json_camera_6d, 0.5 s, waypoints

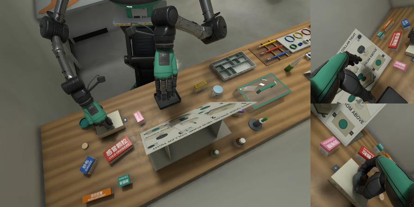R -236 82 686, 3 45 89, 61 70 -37, 34, tips 16 23 124, 24 71 125, 6 72 125, -10 41 59, -21 40 53. L 20 -73 544, 5 45 89, 0 -89 45, 96, tips 15 12 123, 21 -106 124, 4 -106 125, -13 -107 122, -28 -104 102. Base. Camera 1517, -4 -46 -89
{"right": {"position": [-0.236, 0.082, 0.686], "rotation": [0.794, -0.551, 0.256, 0.607, 0.701, -0.374], "gripper": 0.034, "thumb": [0.016, 0.023, 0.124], "index": [0.024, 0.071, 0.125], "middle": [0.006, 0.072, 0.125], "ring": [-0.010, 0.041, 0.059], "little": [-0.021, 0.040, 0.053]}, "left": {"position": [0.020, -0.073, 0.544], "rotation": [-0.999, 0.021, 0.040, -0.001, -0.892, 0.451], "gripper": 0.096, "thumb": [0.015, 0.012, 0.123], "index": [0.021, -0.106, 0.124], "middle": [0.004, -0.106, 0.125], "ring": [-0.013, -0.107, 0.122], "little": [-0.028, -0.104, 0.102]}, "base": [0.000, 0.000, 0.000]}

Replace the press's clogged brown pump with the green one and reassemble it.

{"right": {"position": [-0.236, 0.082, 0.681], "rotation": [-0.104, -0.885, 0.454, 0.994, -0.106, 0.022], "gripper": 0.019, "thumb": [0.015, 0.041, 0.119], "index": [0.023, 0.063, 0.123], "middle": [0.006, 0.064, 0.123], "ring": [-0.010, 0.042, 0.056], "little": [-0.021, 0.041, 0.051]}, "left": {"position": [0.020, -0.073, 0.544], "rotation": [-0.999, 0.021, 0.040, -0.001, -0.893, 0.451], "gripper": 0.096, "thumb": [0.015, 0.012, 0.123], "index": [0.021, -0.106, 0.124], "middle": [0.004, -0.106, 0.125], "ring": [-0.013, -0.107, 0.122], "little": [-0.028, -0.104, 0.102]}, "base": [0.000, 0.000, 0.000]}
